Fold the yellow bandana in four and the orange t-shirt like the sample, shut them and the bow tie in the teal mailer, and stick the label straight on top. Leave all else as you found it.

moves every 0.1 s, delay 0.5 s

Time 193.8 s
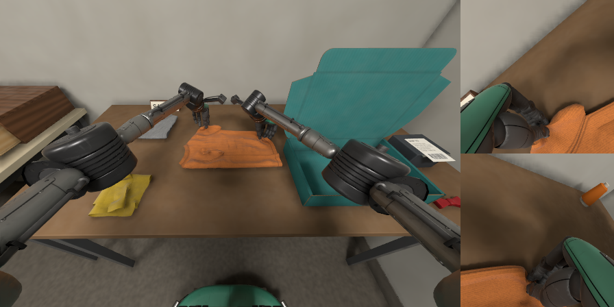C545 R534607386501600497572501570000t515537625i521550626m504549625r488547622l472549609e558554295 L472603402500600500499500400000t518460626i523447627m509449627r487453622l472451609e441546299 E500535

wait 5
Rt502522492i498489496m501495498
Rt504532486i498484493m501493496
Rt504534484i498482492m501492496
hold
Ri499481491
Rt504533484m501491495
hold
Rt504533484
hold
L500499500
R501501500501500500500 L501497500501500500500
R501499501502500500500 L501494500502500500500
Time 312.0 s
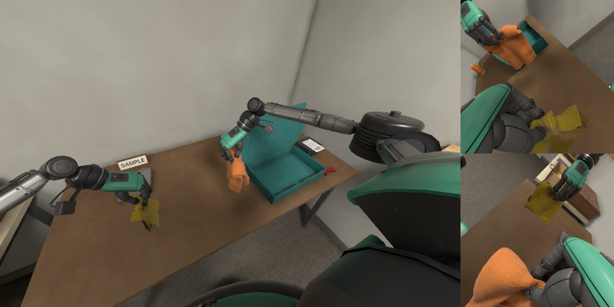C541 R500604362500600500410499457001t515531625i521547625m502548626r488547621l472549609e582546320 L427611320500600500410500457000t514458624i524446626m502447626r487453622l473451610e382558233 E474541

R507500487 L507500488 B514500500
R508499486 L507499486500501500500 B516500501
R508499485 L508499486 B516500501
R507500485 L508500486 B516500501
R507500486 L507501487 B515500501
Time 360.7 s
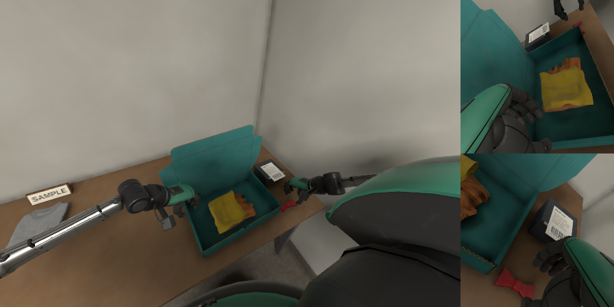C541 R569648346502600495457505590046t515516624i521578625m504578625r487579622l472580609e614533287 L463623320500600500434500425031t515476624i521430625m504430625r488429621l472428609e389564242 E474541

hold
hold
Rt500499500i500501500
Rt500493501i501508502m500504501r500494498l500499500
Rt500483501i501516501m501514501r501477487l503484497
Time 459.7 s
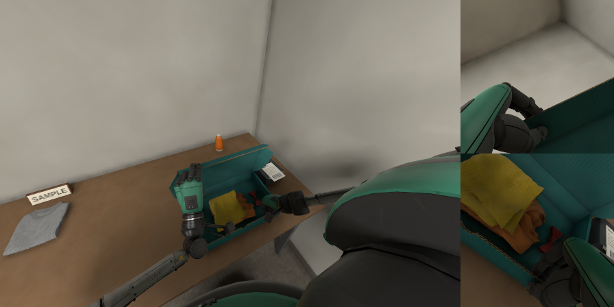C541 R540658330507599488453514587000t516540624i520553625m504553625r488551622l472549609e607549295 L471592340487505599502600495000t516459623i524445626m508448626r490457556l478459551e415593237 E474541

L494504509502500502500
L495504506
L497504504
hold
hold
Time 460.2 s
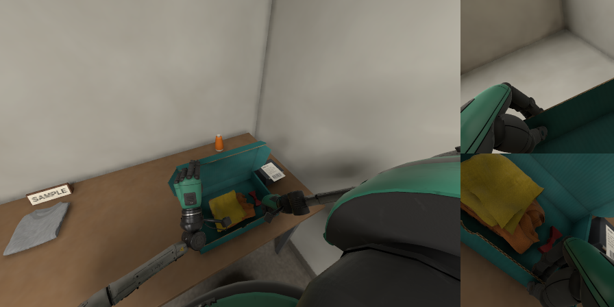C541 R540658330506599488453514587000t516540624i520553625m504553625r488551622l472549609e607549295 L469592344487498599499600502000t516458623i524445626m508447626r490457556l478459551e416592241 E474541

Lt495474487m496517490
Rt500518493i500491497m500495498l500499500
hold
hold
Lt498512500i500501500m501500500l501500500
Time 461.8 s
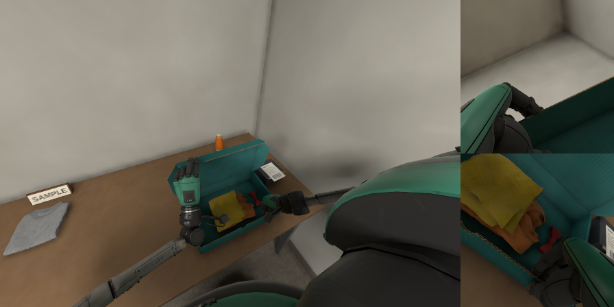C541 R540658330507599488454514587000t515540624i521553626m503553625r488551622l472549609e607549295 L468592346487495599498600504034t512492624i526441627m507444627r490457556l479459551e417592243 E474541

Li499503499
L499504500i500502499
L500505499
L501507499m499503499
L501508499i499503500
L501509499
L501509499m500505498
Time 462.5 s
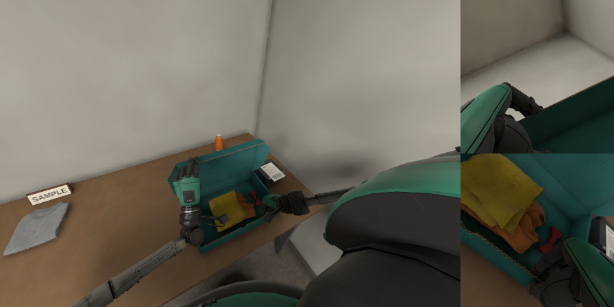C541 R540658330507599488454514587000t515540624i521553626m503553625r488551622l472549609e607549295 L468592346487495599498600504035t512491624i526438628m508443627r490457556l479459551e417592243 E474541

L501510499i499504499
L501510499
L501511499i499503499m499508497
L501511499
L501511499m498511496
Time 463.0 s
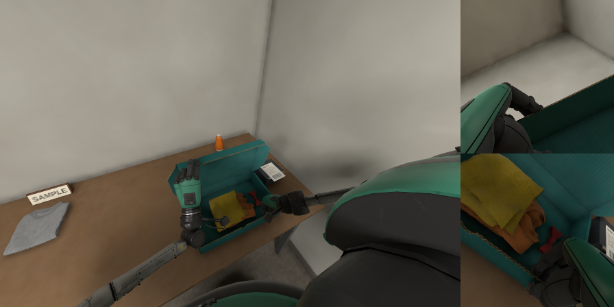C541 R540658331507599488454514587000t515540624i521553626m503553625r488551622l472549609e607549295 L469594345487495599498600505038t512491624i526436628m507441628r490457556l479459551e418592242 E474541

L501512499i499503499
L501512500i499503500
L501512500
L500512501i499503500m499513496
L500512501i499503499m499512496
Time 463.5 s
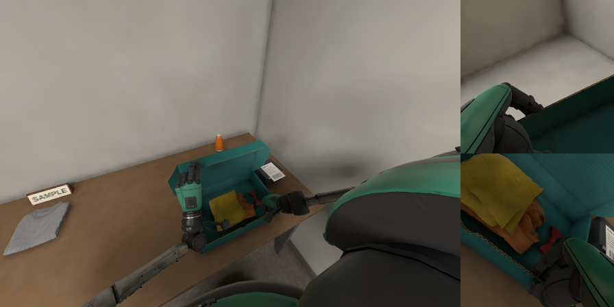C541 R540658331507599488454514587000t515540624i521553626m503553625r488551622l472549609e607549295 L469597344486494599498600505040t512491624i526435628m509437629r490457556l479459551e419593242 E474541

L500511502i499502499
Ri499490496m501494497r500498499l501499499 L501510502i499501500
Lm498515496
Li500501500
Lm499514496
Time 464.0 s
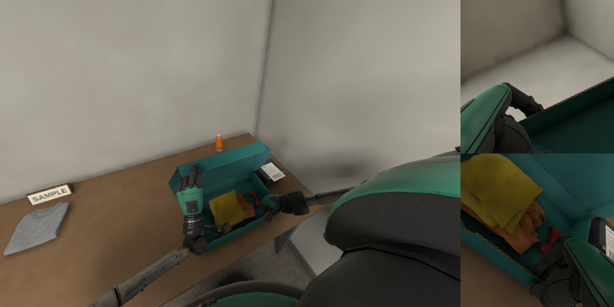C541 R540658331507599488454514587000t515540624i521553626m503553625r488551622l472549609e607549295 L470599342487494599498600506043t512491624i526433629m508433630r490457556l479459551e420594241 E474541

Li500501500
hold
Li499501500
Li499501500
Li499500500
hold
Lm498515495
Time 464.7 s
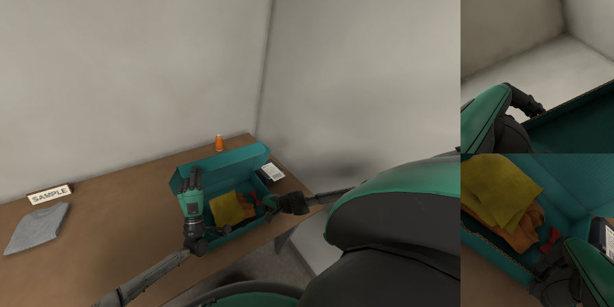C541 R540658331507599488454514588000t515540624i521553626m504553625r488552622l472549608e608549295 L470601342487494599498600506046t512491624i526430629m509430631r490457556l479459551e421594241 E474541

Li501501500m499513496
Li500501500
L500505502
L500506502i500501500
L500508503i500501500
L500510503i500501500
L500511503i500501500
L501510503i500501500m499514497
L501509503i499500500
L501508503i500499500
Lm498516496
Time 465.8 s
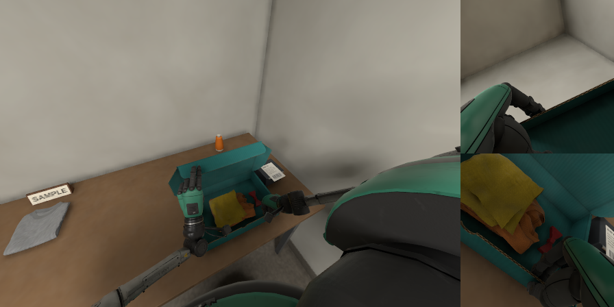C541 R540658331507599488454514588000t515540624i521553626m504553625r488552622l472549608e608549295 L470602342487494599498600506048t512491624i525428630m509428631r490457556l479459551e421594241 E474541

hold
Lm499515496
Li500499500
Lm499516496
hold
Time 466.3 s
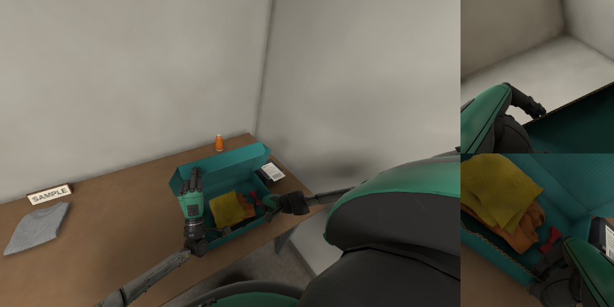C541 R540658331507599488454514588000t515540624i521553626m504553625r488552622l472549608e608549295 L470604342487494599498600506050t512491624i525427630m509425632r490457556l479459551e423595242 E474541

Li500499500
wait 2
L500500502i500499500
Rr501497499l500499500 L500496502i500498500m499517496
L500492503i500501500m499514497
L501491503i501500500
L501489502i501500500
L501488501i500499500m499511497
L501487500m499510497
L502488499m499509497
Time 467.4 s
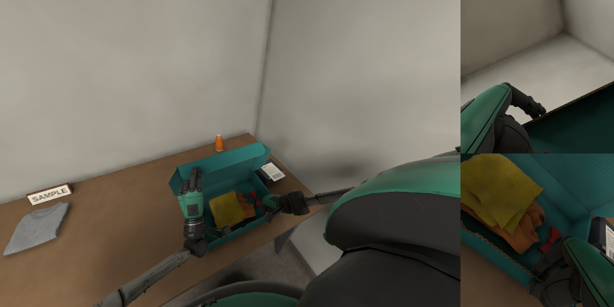C541 R540658330507599488454514587000t515540624i521553626m504552625r488552622l472549608e608549295 L470603342487494599498600505050t512491624i525426630m509426632r490457556l479459551e422595241 E474541

L502490497m499508497
L502492495m499508497
L502494493m499508497
L503495491m499507497
L504496488m499507497
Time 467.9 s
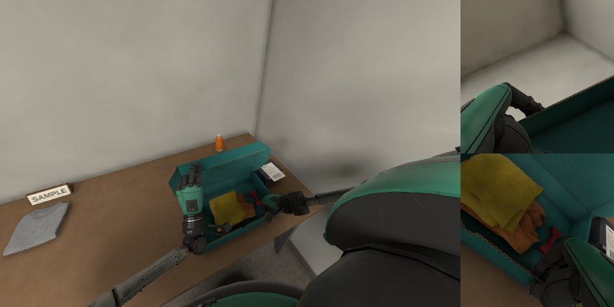C541 R540658330507599488454514587000t515539624i521553626m504552625r488551622l472548609e608549295 L470597342487495599498600504045t512491624i525427630m508435630r490457556l479459551e419594240 E474541

L504497487m499506497e496500496
L505498486m499506497e496500496
L504498487m500504498
L503499491
hold
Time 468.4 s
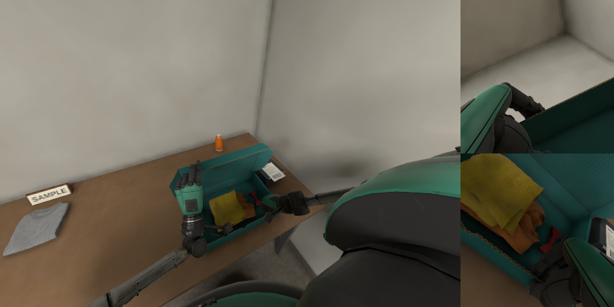C541 R540658330507599488454514587000t515539624i521553626m504552625r488551622l472548609e607549295 L471594339487496599498600504040t512491624i525427630m507445626r490457556l479459551e417593238 E474541

hold
hold
L497499492496501497500
L495498484491502495500
L493498478488503493500
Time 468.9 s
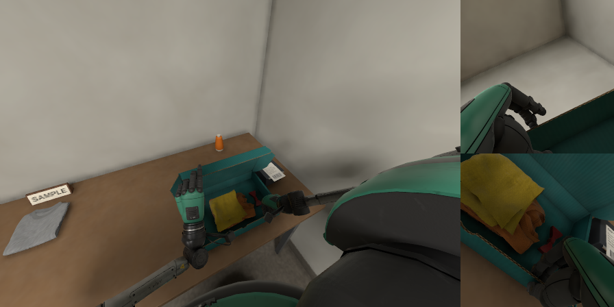C541 R540658330507599488454514587000t515539624i521553625m504552625r488551622l472548609e608549295 L473593333487496599498600504037t512491624i525427630m506451623r490457556l479459551e415594236 E474541

L491498477487503492500
L489499478486504492500
L489499479486504492500
L487499480485504492500t500501500
L486499482484504491500
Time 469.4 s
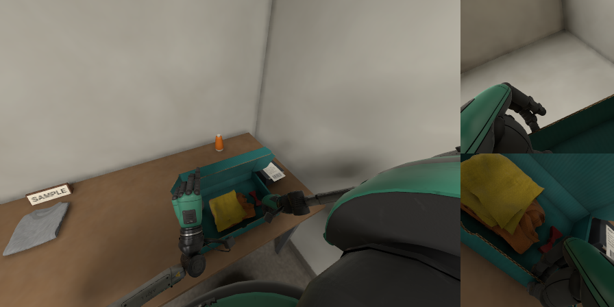C541 R540658330507599488454514587000t515539624i521553625m504552625r488551622l472548609e607549294 L472592329489504599502600496037t512491624i525427630m506451623r490457556l479459551e412594232 E474541

L483499485484503490500
L481499488485502489500
L479500490485501488500e480480485
L478502492486501488500t499501500
Ri499490496m501494497r500498499l502500500 L478503493486500488500
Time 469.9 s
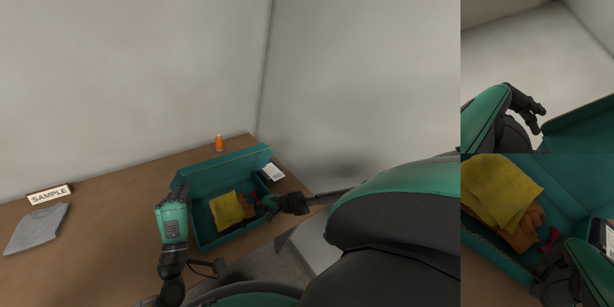C541 R540658330507599488454514587000t515539624i521553625m504552625r488551622l472548609e607549295 L466593318498531595515594470037t512491624i525427630m506452623r490457556l479459551e401590219 E474541

L478505493486499488500
L479505493486499488500
L479506494487500488500
L479507495487500489500
Rl499499500 L479507496488499490500
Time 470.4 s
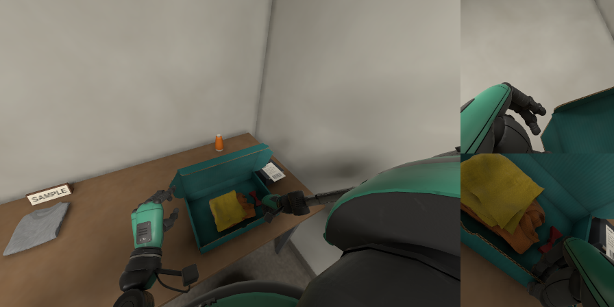C541 R540658330507599488454514587000t515539624i521553625m504552625r488551622l472548609e608549295 L457595312510554584531578446038t511492624i525427630m506452623r490457556l479459551e391581210 E474541

L480506497489499490500
L482506497490500491500
L489504498
L496501499497500498500
L500500500
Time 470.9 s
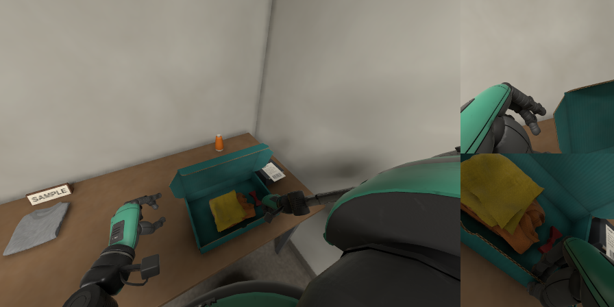C541 R540658330507599488454514588000t515539624i521553625m504552625r488551622l473549609e608549295 L447598309522569569545556430038t511493624i525427630m506452623r490457556l479459551e384570203 E474541

hold
Lt501500500
Lt516492502i500492500m500494503r500501501
Lt545470495i502463493m502470509r500505514l501502503
Lt557446479i502444481m501428503r498490549l500501529
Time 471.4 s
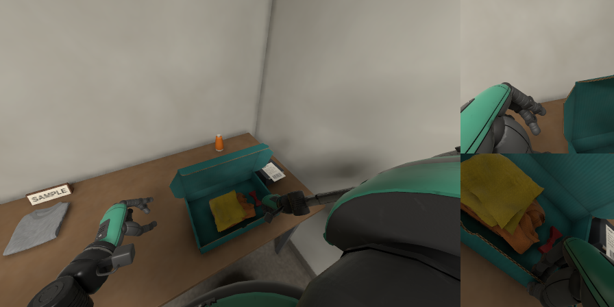C541 R540658330507599488454514588000t515539624i521553625m504552625r488551622l472548609e608549295 L441601308529574560550542424038t511493624i525427630m506452623r490457556l479459551e380563199 E474541

Lt543429461i501442469m498410483r493441562l491473552
Lt501428453i500461472m496427471r491395528l481427538
Lt484452467i500482483m497465477r494406494l480418507
Lt488481487i499496496m499491492r499458484l485449488
Lt496499501i496509508m499507506r501492494l495484490
Lt498515510i491538524m499545520r501523513l499504503
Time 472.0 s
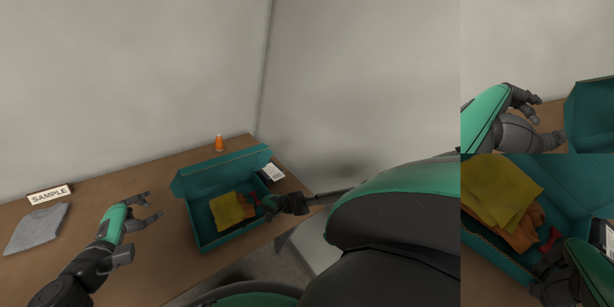C541 R540658330507599488454514588000t515539624i521553625m504552625r488551622l472548609e607549295 L441601308529574560550542424045t553468621i527394624m508421632r490463573l480462557e380563199 E474541

Lt488528512i491571526m500588504r504571509l506534514
Lt476540507i495579515m502593466r507594475l516570497
Lt467543495i499554502m502560449r506570453l518570467
Lt475531492i501524497r504529453l509543460
Lt487516494i500504499r501504477l504511473
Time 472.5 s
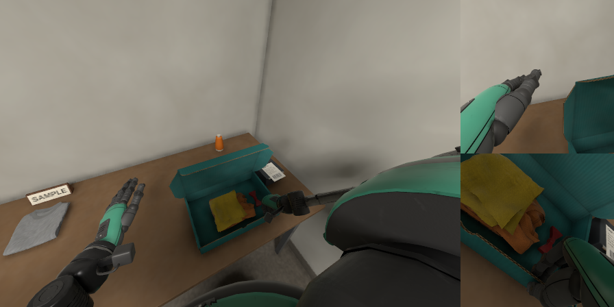C541 R540658330507599488454514588000t515539624i521553625m504552625r488551622l472548609e607549295 L441601308529574560550542424028t560400577i525361603m505352608r483363605l458384591e380563199 E474541

Lt494505497i500502499m500500496l504500492
Rt501514495i500492497m500495498r500499500 Lt498502499i500504499l502500495
Rt500505498i500497499m500498499 Lt498502499l501499496
Rt500499500i500501500m500501500r500501500l500501500
Rt500499500i499502500m500502500 Lt499500499
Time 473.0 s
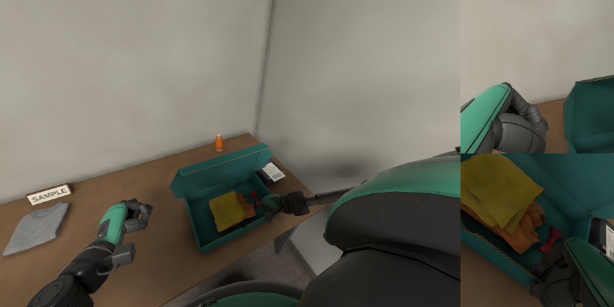C541 R540658330507599488454514588000t515539624i521553625m504552625r488551622l472548609e607549295 L441601308529574560550542424000t529449585i517450625m506456578r490459574l474462571e380563199 E474541

Rt500499500i500502500m500502500r500503500l500503500 Lt499500499
Rt500498500i500503500m500503500r500503500l500503500
Rt500495500i500507500m500506500r500508500l499506500
Rt500489500i500512500m500512500r500514500l499516500
Rt500488500i500513500m500513500r500511500l500519500
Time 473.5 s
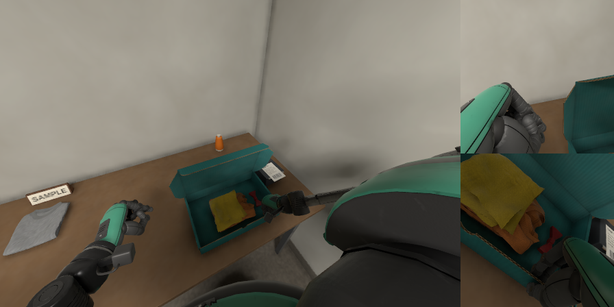C541 R540658330507599488454514588000t515538624i521553626m504552625r488551622l472548609e608549295 L441601308529574560550542424000t522456581i517452624m506456574r490460566l478461560e380563199 E474541

Rt500492500r500509500
Rm500505501r500505500l501508500
Rt500499500
Rm500501500
Rl500501500
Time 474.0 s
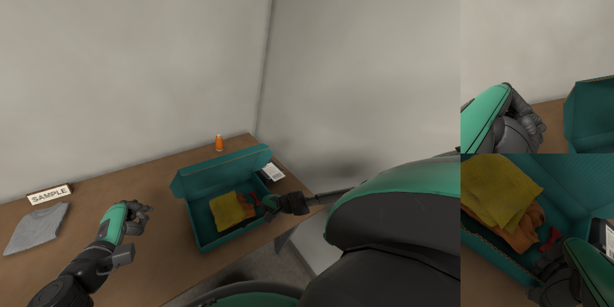C541 R540658330507599488454514588013t515532624i521561625m504560625r488560622l472556609e608549295 L441601308529574560550542424000t521456580i517452624m506456574r490460566l478461560e380563199 E474541

hold
hold
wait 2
R500492500
R500483500
R500477501499500501500
